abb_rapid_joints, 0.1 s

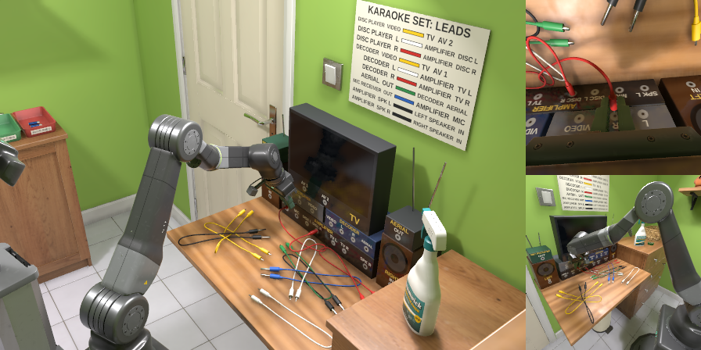R joints -10 45 69 -15 44 33, 742 15 903, 41 -11 -91, 25 97 0, 11. Torso joints 365. Base. Camera -393 -850 1822, 66 57 -49, 65 -76 -1
MoveAbsJ [-9.8,45.4,68.5,-14.7,43.9,32.9], vmax, fine, tool0;
g_MoveTo 10.6;
Set_torso [364.8];
Set_base [0.0,0.0,0.0];

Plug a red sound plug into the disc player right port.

MoveAbsJ [-9.5,46.3,66.7,-14.1,44.4,32.1], vmax, fine, tool0;
g_MoveTo 0.5;
Set_base [0.2,0.0,0.0];
